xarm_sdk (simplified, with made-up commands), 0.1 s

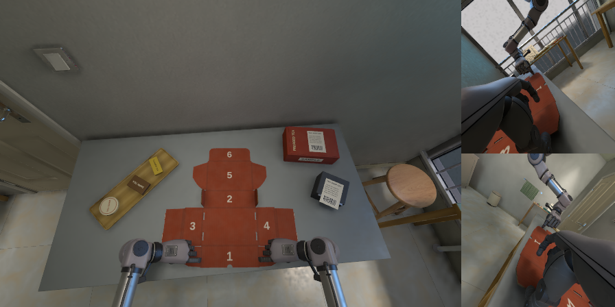R 221 -151 27, 0 31 -95, 0 95 31, 38, tips 15 9 115, 24 82 116, 5 44 74, -11 40 66, -27 38 59. L 218 157 27, 0 -30 -95, -1 95 -30, 39, tips 15 -9 115, 24 -82 116, 5 -44 74, -11 -40 66, -27 -38 60. Base. Head 0 63. Camera 223 0 905, 45 0 -89, 0 -100 0
right.set_servo_cartesian([220.8, -150.9, 26.9, 162.0, -0.1, -179.8])
right.set_gripper_position(341)
right.move_thumb(15.4, 9.2, 115.1)
right.move_index(23.9, 81.8, 115.8)
right.move_middle(5.0, 43.7, 74.0)
right.move_ring(-11.3, 40.2, 65.9)
right.move_little(-27.1, 37.8, 59.2)
left.set_servo_cartesian([218.5, 157.0, 27.1, -162.4, 0.1, -179.6])
left.set_gripper_position(343)
left.move_thumb(15.4, -9.2, 114.9)
left.move_index(24.0, -82.2, 115.8)
left.move_middle(5.0, -43.6, 74.1)
left.move_ring(-11.3, -39.8, 66.1)
left.move_little(-27.1, -37.8, 59.6)
base.move(0.0, 0.0, 0.0)
head.move(-0.1, 63.1)

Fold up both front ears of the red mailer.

right.set_servo_cartesian([220.8, -143.9, 46.0, 161.8, -0.1, -179.8])
right.set_gripper_position(318)
right.move_thumb(15.5, 11.3, 114.6)
right.move_index(24.3, 81.7, 115.8)
right.move_middle(5.0, 43.7, 74.7)
right.move_ring(-11.5, 40.1, 66.0)
right.move_little(-27.4, 37.8, 59.3)
left.set_servo_cartesian([218.4, 149.0, 46.1, -162.1, 0.1, -179.6])
left.set_gripper_position(322)
left.move_thumb(15.4, -12.1, 113.9)
left.move_index(24.3, -82.1, 115.9)
left.move_middle(5.0, -43.6, 74.2)
left.move_ring(-11.5, -40.2, 65.7)
left.move_little(-27.4, -37.7, 59.0)
base.move(0.1, 0.0, 0.0)
